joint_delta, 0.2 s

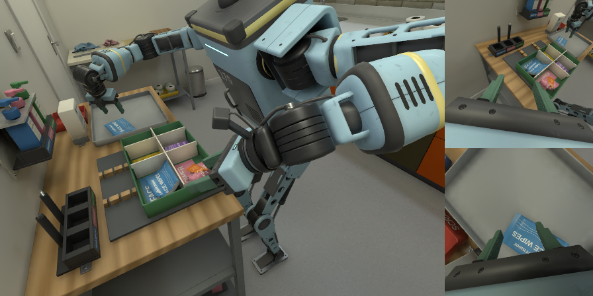R joints 99 49 -83 84 -110 106 154, 519 -412 892, -19 -36 -91, -86 51 -2, 69. L joints 81 117 -68 135 -37 31 -59, 359 364 1046, 55 -61 -57, -73 -68 2, 60. Torso joints 433. Base. Camera 440 701 1352, -29 -75 -59, -90 42 -9

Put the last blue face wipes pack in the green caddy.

R492508498497497491490500 L500500501501499499501500 B500500500
